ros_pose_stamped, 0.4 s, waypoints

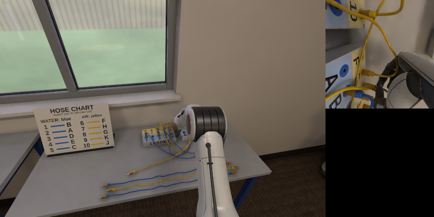R 849 -245 87, 24 -79 -57, 96 28 3, 0, tips 25 57 154, 28 74 157, 9 61 100, -14 57 90, -30 56 81. Base. Camera 30 140 775, 82 -15 -56, -18 -98 0
pose: {position: {x: 0.8490, y: -0.2451, z: 0.0869}, orientation: {x: 0.538, y: 0.703, z: -0.268, w: 0.380}}
gripper: {position: 0.0000}
thumb: {thumb_x: 0.0245, thumb_y: 0.0566, thumb_z: 0.1544}
index: {index_x: 0.0278, index_y: 0.0737, index_z: 0.1565}
middle: {middle_x: 0.0092, middle_y: 0.0614, middle_z: 0.1005}
ring: {ring_x: -0.0141, ring_y: 0.0572, ring_z: 0.0901}
little: {little_x: -0.0301, little_y: 0.0558, little_z: 0.0810}
base: {forward: 0.0000, left: 0.0000, turn_left: 0.000}

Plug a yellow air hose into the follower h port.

pose: {position: {x: 0.8471, y: -0.2443, z: 0.0752}, orientation: {x: 0.541, y: 0.700, z: -0.268, w: 0.381}}
gripper: {position: 0.0004}
thumb: {thumb_x: 0.0272, thumb_y: 0.0769, thumb_z: 0.1430}
index: {index_x: 0.0307, index_y: 0.0547, index_z: 0.1443}
middle: {middle_x: 0.0094, middle_y: 0.0615, middle_z: 0.0936}
ring: {ring_x: -0.0140, ring_y: 0.0584, ring_z: 0.0835}
little: {little_x: -0.0299, little_y: 0.0577, little_z: 0.0757}
base: {forward: 0.0000, left: 0.0001, turn_left: 0.000}
